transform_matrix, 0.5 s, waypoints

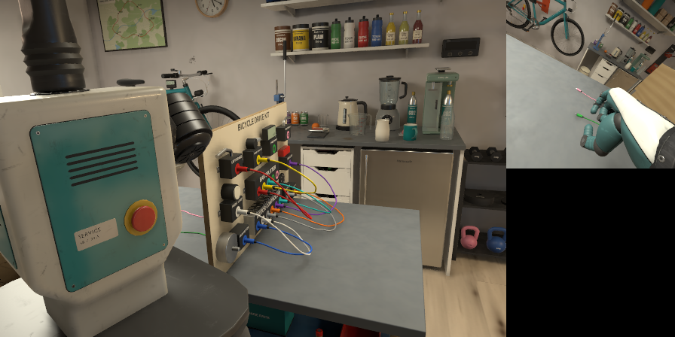R 632 -252 212, 20 -17 -96, 21 -95 22, 12, tips 17 28 106, 18 66 108, 6 43 74, -10 40 66, -21 39 59. Base. Camera -504 173 560, 66 -69 -29, -73 -68 -5
matrix: 0.956 0.213 0.201 0.632 0.248 -0.953 -0.173 -0.252 0.155 0.216 -0.964 0.212; gripper: 0.012; thumb: 0.017 0.028 0.106; index: 0.018 0.066 0.108; middle: 0.006 0.043 0.074; ring: -0.010 0.040 0.066; little: -0.021 0.039 0.059
base: 0.000 0.000 0.000

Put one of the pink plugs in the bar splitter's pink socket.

matrix: 0.956 0.212 0.202 0.632 0.248 -0.953 -0.173 -0.252 0.156 0.216 -0.964 0.212; thumb: 0.017 0.027 0.106; middle: 0.006 0.044 0.074; little: -0.022 0.039 0.059
base: 0.086 0.019 -0.068
